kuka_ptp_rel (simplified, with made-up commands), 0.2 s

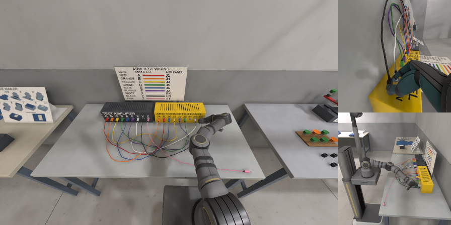R joints -14 101 -86 63 -31 -95 20, 647 -73 56, 66 4 -75, -7 100 -1, 2, tips 14 28 104, 13 48 105, 6 38 53. Torso joints 584. Base. Camera 22 161 760, 71 2 -70, 3 -100 0

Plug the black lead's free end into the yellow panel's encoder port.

PTP_REL {A1 0.18, A2 -0.11, A3 -0.01, A4 -0.49, A5 -0.11, A6 0.24, A7 0.21}
GRIP(0.0)
